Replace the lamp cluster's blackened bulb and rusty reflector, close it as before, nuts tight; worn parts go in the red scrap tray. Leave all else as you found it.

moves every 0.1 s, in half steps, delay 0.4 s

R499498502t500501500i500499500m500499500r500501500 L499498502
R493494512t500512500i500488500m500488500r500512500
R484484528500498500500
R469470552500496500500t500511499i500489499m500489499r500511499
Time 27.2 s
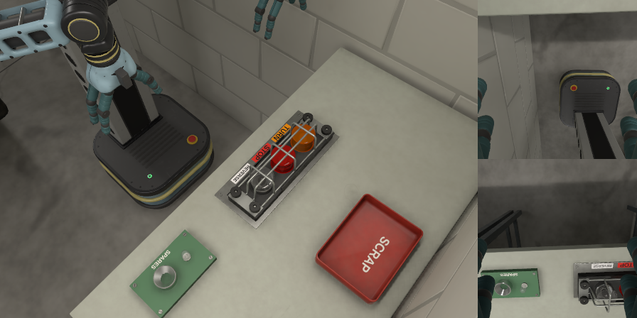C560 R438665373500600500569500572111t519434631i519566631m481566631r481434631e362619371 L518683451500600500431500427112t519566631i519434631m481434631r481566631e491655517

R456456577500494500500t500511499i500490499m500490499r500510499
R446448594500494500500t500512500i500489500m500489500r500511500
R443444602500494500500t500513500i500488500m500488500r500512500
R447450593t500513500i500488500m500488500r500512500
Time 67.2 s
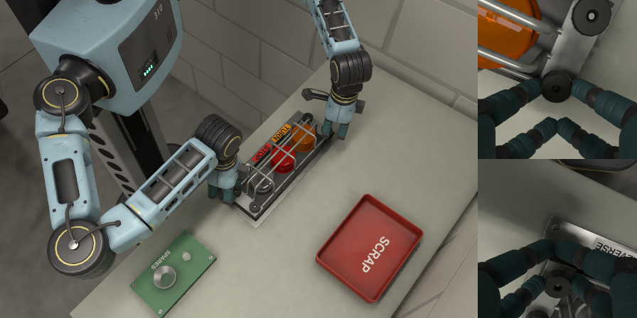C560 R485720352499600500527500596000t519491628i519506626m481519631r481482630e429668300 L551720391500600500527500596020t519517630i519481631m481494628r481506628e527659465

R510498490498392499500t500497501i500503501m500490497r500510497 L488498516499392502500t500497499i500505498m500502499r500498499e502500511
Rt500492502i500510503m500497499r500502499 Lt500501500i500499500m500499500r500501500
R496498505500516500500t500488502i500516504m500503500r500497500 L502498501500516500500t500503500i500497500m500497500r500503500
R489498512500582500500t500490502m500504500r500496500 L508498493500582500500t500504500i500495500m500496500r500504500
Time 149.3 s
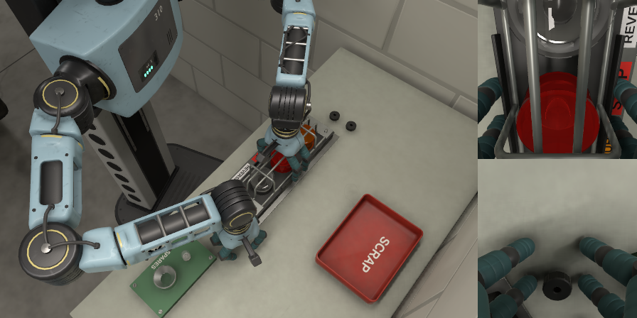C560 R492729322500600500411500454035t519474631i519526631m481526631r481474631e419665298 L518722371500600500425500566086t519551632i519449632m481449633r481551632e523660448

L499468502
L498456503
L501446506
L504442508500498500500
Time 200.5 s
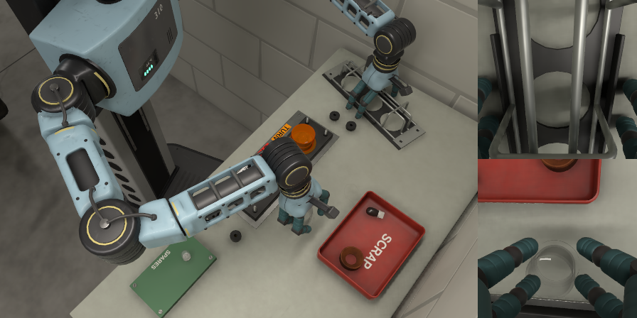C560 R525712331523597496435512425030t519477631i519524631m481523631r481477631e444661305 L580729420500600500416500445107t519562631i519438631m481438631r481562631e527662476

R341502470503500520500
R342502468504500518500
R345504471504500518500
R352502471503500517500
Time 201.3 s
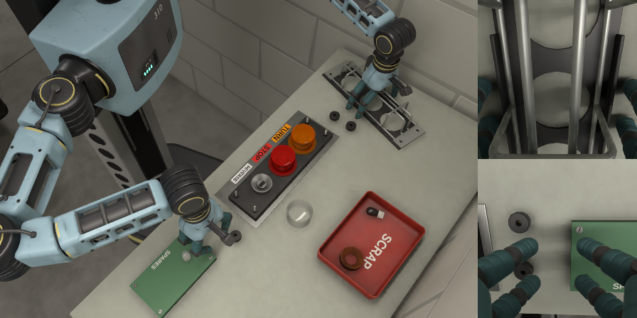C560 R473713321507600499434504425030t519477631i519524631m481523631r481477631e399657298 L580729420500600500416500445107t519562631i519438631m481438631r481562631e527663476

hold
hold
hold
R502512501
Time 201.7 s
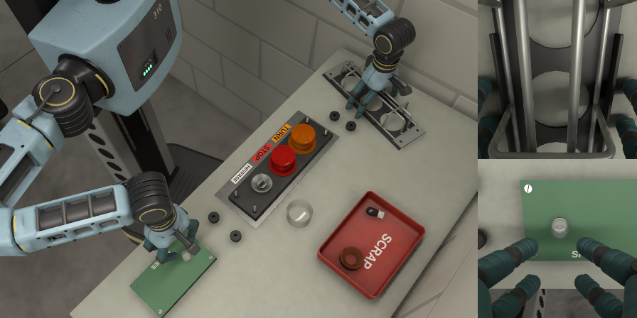C560 R458713318501600500434501425030t519477631i519524631m481523631r481477631e383654303 L579729420500600500416500445107t519562631i519438631m481438631r481562631e527663476

R504526498499500502500
R504540498
R503546500
R502542501
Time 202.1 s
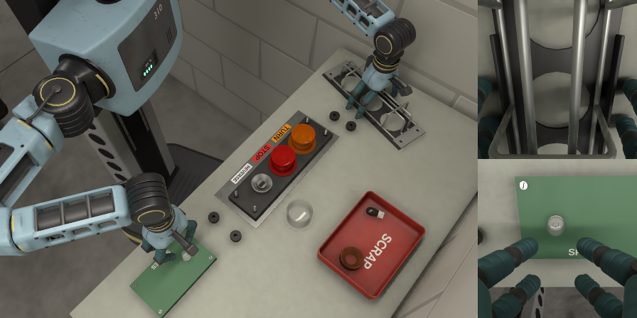C560 R458713318501600500434501425030t519477631i519524631m481523631r481477631e382654304 L580729420500600500416500445107t519562631i519438631m481438631r481562631e527663476

R499532502t500504500i500495500m500495500r500505500
R499520502i500490500
R499510502t500504500i500496500m500495500r500505500
R499504502t500504500i500495500m500495500r500505500
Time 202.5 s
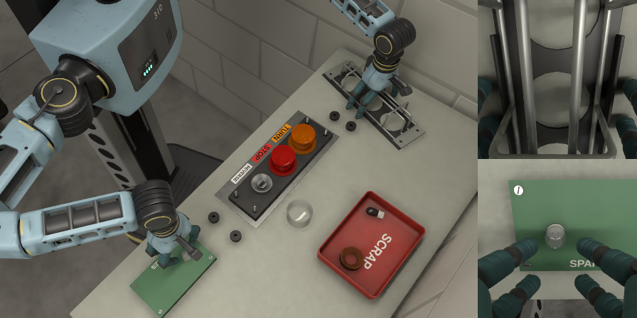C560 R458720317500600500434500425030t519477631i519524631m481523631r481477631e384655303 L580729420500600500416500445107t519562631i519438631m481438631r481562631e527663476

Rt500504500i500497500m500495500r500505500
Rt500502500i500499500m500499500r500501500
Rt500503499i500494498m500494498r500506498
Rt500507497i500488495m500489495r500511495
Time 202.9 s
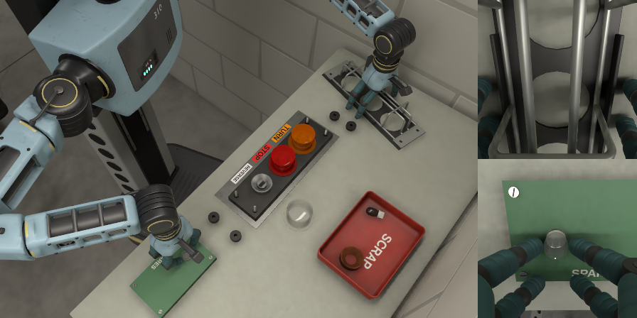C560 R459723317500600500434500425020t519481631i519517631m481518631r481482631e385655303 L580729420500600500416500445107t519562631i519438631m481438631r481562631e527663476

Rt500510496i500484493m500485493r500515493
Rm500489495r500511495
Rt500510497i500484494m500493497r500507497
hold
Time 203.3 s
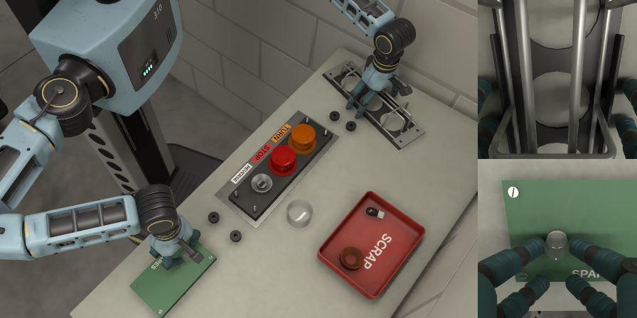C560 R459724317500600500434500425016t519483631i519516631m481513630r481487630e385655303 L580729420500600500416500445107t519562631i519438631m481438631r481562631e527663476

hold
R500498503
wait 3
R498484503
R499468504
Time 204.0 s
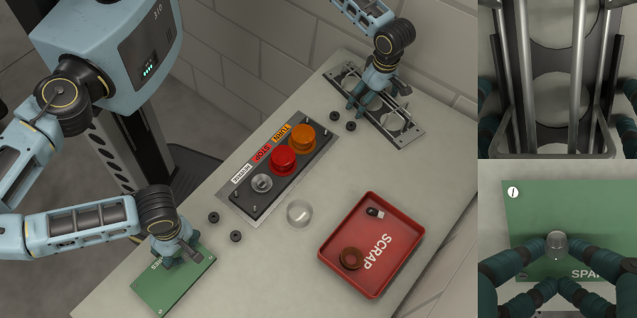C560 R459724317500600500434500425014t519484631i519515631m481506627r481494627e385655303 L580729420500600500416500445107t519562631i519438631m481438631r481562631e527663476

R507448510
R517440520
R538446543
R560458564
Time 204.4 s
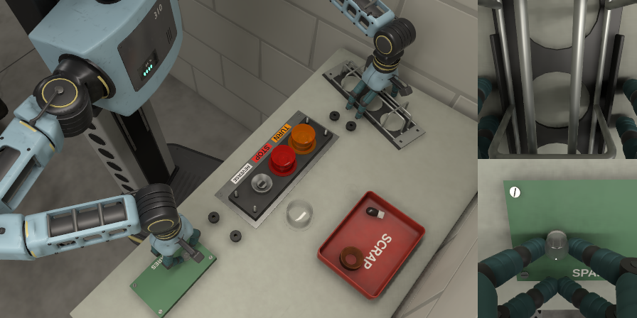C560 R459722318500600500434500425014t519484631i519515631m481506627r481494627e385655302 L580729420500600500416500445107t519562631i519438631m481438631r481562631e527663476

R580468584e625518468
R593470596e648514474
R599472605e661508487
R600472608e666502503
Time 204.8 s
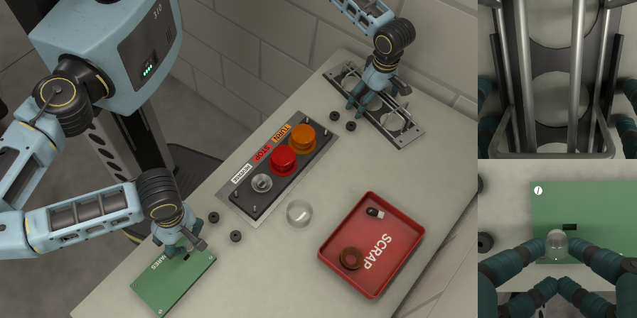C560 R463714321500600500434500425014t519484631i519515631m481506627r481494627e387655301 L579729420500600500416500445107t519562631i519438631m481438631r481562631e527663476

R600472608e663504521
R598474607e659500537
R589484598e635498542
R579500585
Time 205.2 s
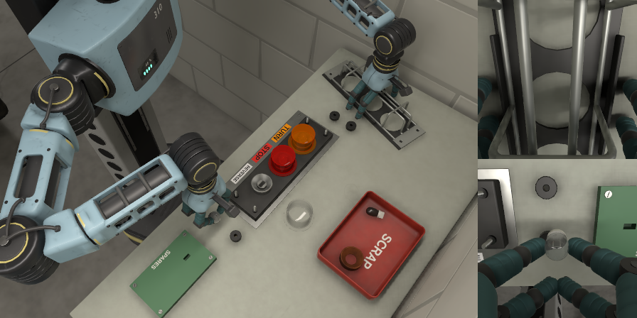C560 R478709337500600500434499425014t519484631i519515631m481506627r481494627e410658297 L580729420500600500416500445107t519562631i519438631m481438631r481562631e527662476

R558524563
R539546541
R519556521
R506552509
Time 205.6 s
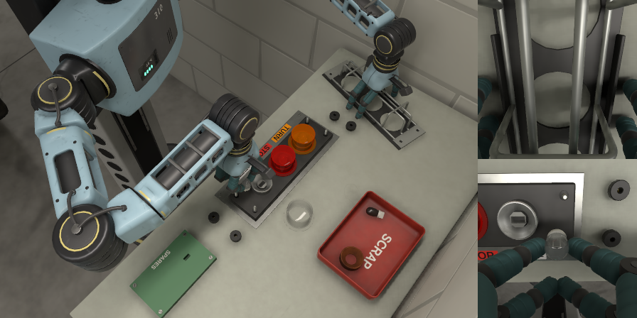C560 R494705353499600499434499425014t519484631i519515631m481506627r481494627e436658301 L580729420500600500416500445107t519562631i519438631m481438631r481562631e527663476

R500534503
hold
hold
hold
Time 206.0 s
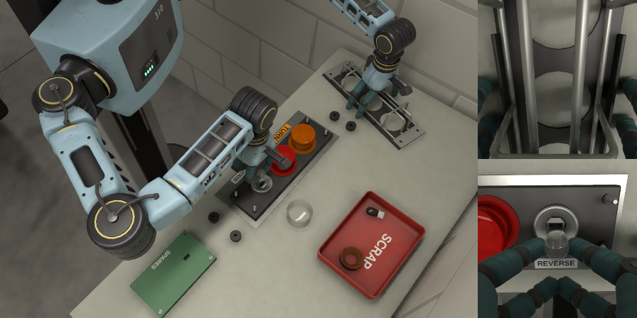C560 R501712360499600499434499425014t519484631i519515631m481506627r481494627e447660306 L580729420500600500416500445107t519562631i519438631m481438631r481562631e527663476

R498500499
hold
R498504499
R497510498
R496516499
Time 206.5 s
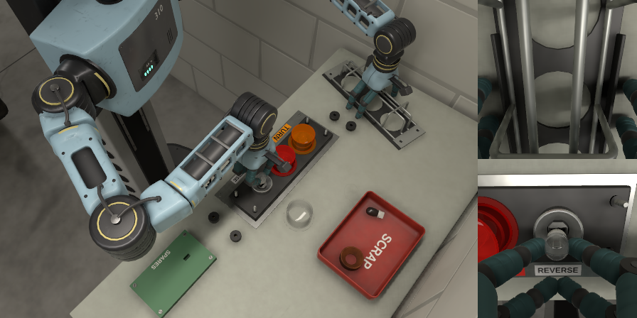C560 R501715360500600500434500425014t519484631i519515631m481506627r481494627e447662307 L580729420500600500416500445107t519562631i519438631m481438631r481562631e527663476

R496520499
R497518500
R497512500
hold
hold
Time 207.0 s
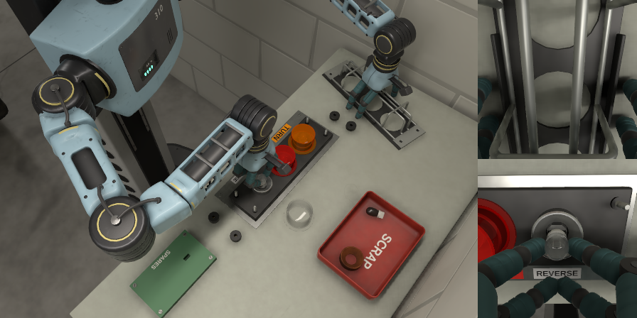C560 R501717360500600500434500425014t519484631i519515631m481506627r481494627e447662306 L580729420500600500416500445107t519562631i519438631m481438631r481562631e527663476

hold
hold
hold
R498500499
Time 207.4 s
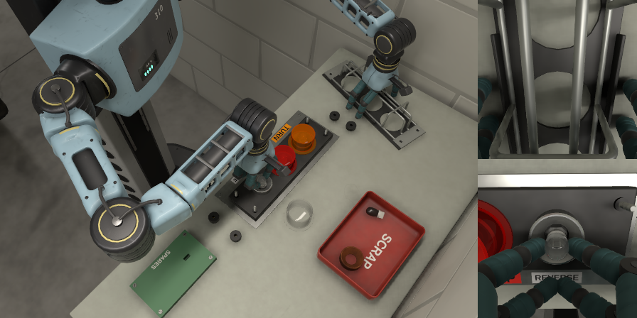C560 R501719360500600500434500425014t519484631i519515631m481506627r481494627e447664307 L580729420500600500416500445107t519562631i519438631m481438631r481562631e527663476

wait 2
Rt500518491i500472485m500482490r500518490
Rt500528484i500459471m500469477r500531477
R498502499t500532479i500455463m500465470r500535470
R498504499t500530482i500456466m500467473r500533473
R498508499t500524487i500462474m500473481r500527481
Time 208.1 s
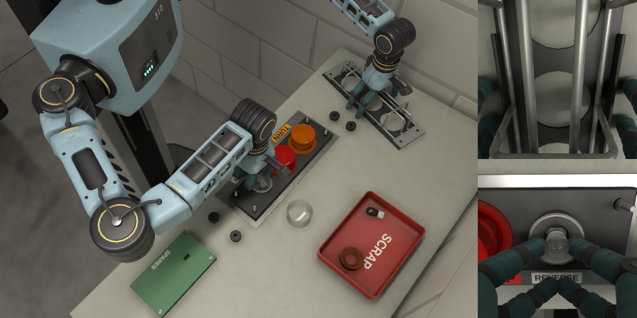C560 R501719360500600500434500425014t519484631i519515631m481506627r481494627e446664306 L580729420500600500416500445107t519562631i519438631m481438631r481562631e527663476

R498514499500502500500t500520490i500466479m500478485r500522485
R498518499t500524488i500462475m500474481r500527481
R497524498t500527485i500459470m500470477r500530477
R497524498t500530482i500456465m500467472r500533472
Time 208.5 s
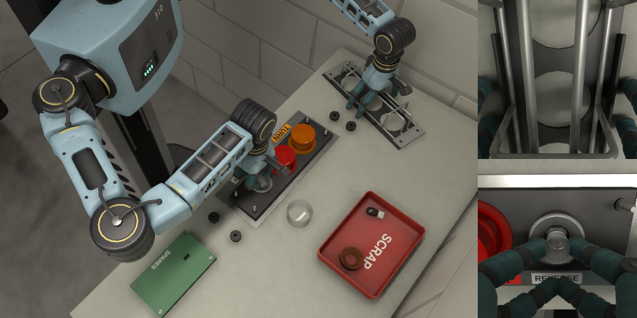C560 R501720360500600500434500425012t519486629i519514630m481505627r481495627e446664306 L580729420500600500416500445107t519562631i519438631m481438631r481562631e527663476

R497524498t500532481i500455464m500465470r500535470
hold
Rt500531481
hold
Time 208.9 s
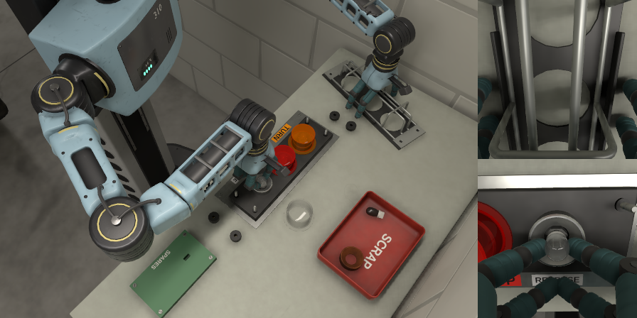C560 R501720360501600499433500425012t518485629i519514630m481505627r481495627e446664307 L579729421500600500416500445107t519562631i519438631m481438631r481562631e527663476

hold
R498512496
R498502496
R498498496
R498496496
R497496498
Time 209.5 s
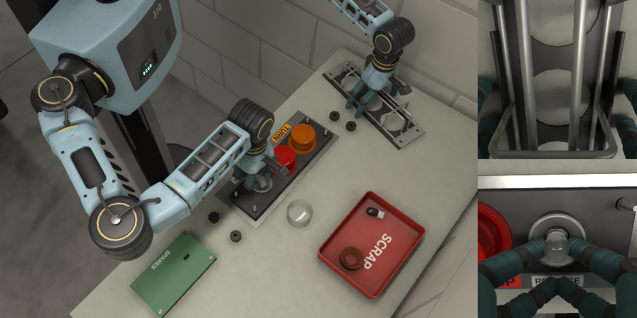C560 R501721360502600498433500425011t518486629i519513630m481505627r481495627e447664307 L579729421500600500416500445107t519562631i519438631m481438631r481562631e527663476

hold
hold
R497500500
hold
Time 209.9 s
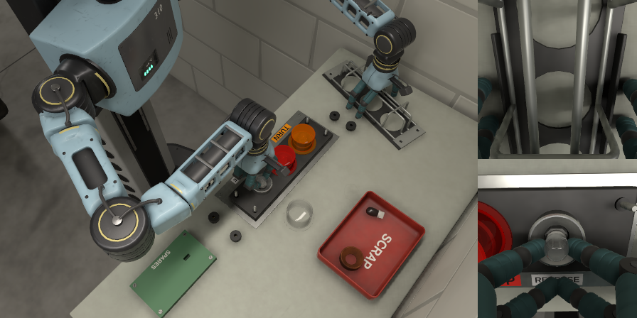C560 R501720360500600499433500425012t518485629i519514630m481505627r481495627e447664307 L580729421500600500416500445107t519562631i519438631m481438631r481562631e527663476

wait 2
R497498498t500520490i500469482m500477484r500523484
R497496498500502500500t500504499i500494498m500496498r500504498
Rt500498500i500502500m500502500r500498500
R498498499501500498500t500497500i500504500m500505500r500495500
R498498499t500495500i500507500m500511501r500489501
R498496499t500493500i500507500m500513502r500487502
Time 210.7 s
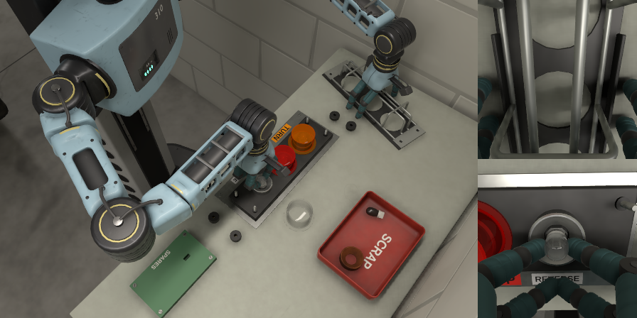C560 R501720360500600500433499425012t518485629i519514630m481505627r481495627e447664307 L580729420500600500416500445107t519562631i519438631m481438631r481562631e527663476

R497476500t500494501m500512503r500488503
R500454500500502500500t500494501i500507501m500512503r500488503
R506438495500514500500t500487501i500515501m500519502r500481502
R515436486500530500500m500515501r500485501
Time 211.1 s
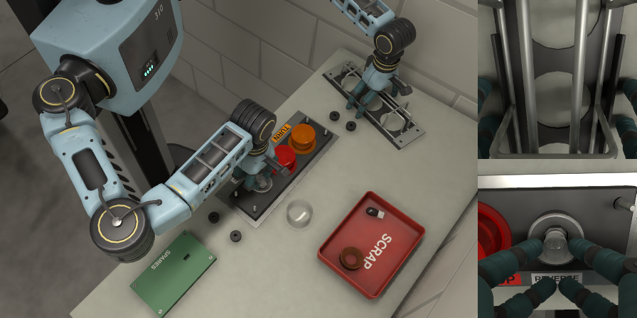C560 R501720360500600500433500426021t518480630i519518630m481510628r481490628e446664306 L580729420500600500416500445107t519562631i519438631m481438631r481562631e527663476

R528452476500552500500m500511500
R538472466499570502500r500495500
R544490460499584502500
R546498457500588500500
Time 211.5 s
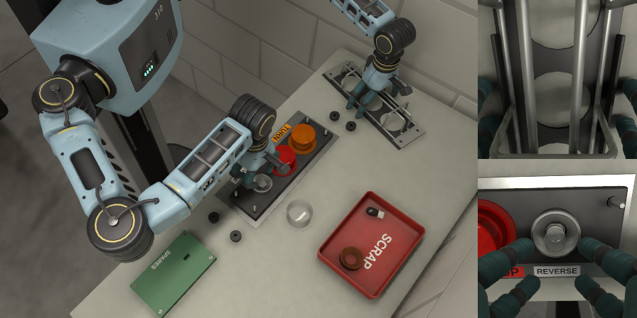C560 R501714359500600500432500427040t518471631i519527631m481526631r481474631e446662306 L580729420500600500416500445107t519562631i519438631m481438631r481562631e527663476

R546502457500590500500
R545504459498590499500
R545504459498590499500
R545504459498588499500
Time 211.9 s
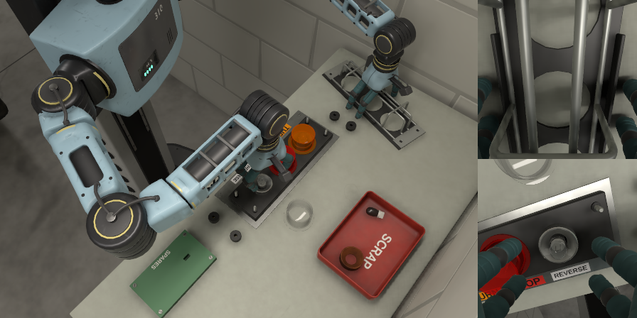C560 R507708354500600500411500455057t518463631i519536631m481536631r481464631e448659307 L580729420500600500416500445107t519562631i519438631m481438631r481562631e527663476

R546502457500588497500
R546502457498588499500
R542502464498578499500
R534502470498564499500
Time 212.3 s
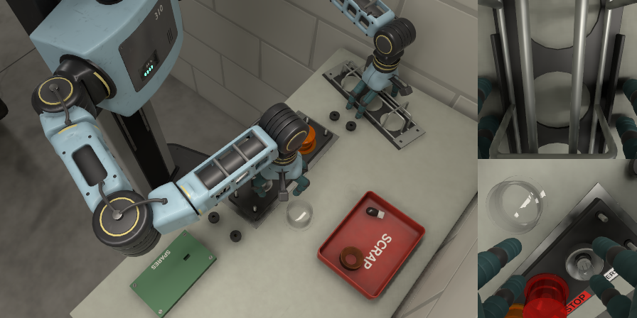C560 R515709347499600500400499505057t518463631i519536631m481537631r481463631e450660308 L580729420500600500416500445107t519562631i519438631m481438631r481562631e527663476

R520502483500542497500
hold
R500500497
hold
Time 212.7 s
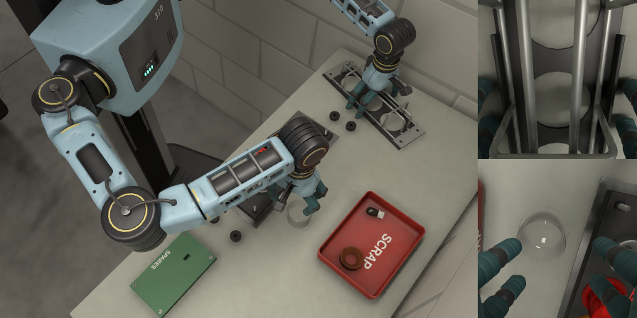C560 R523709340499600500415499552057t518463631i519536631m481537631r481463631e453660310 L580729420500600500416500445107t519562631i519438631m481438631r481562631e527663476

hold
hold
R497516500
R496536499
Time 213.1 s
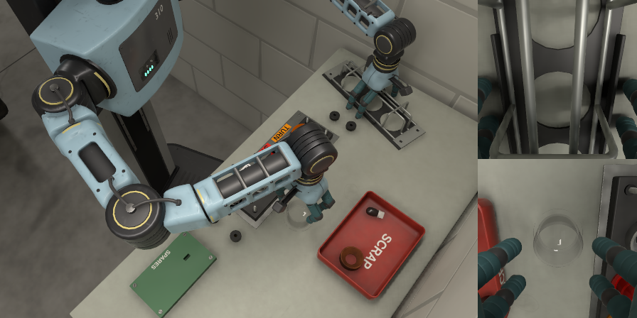C560 R526710338500600500426500567057t518463631i519536631m481537631r481463631e454660311 L580729420500600500416500445107t519562631i519438631m481438631r481562631e527663476

R496556499
R496564499
R496558499
R497546500t500505500i500495500m500495500r500505500
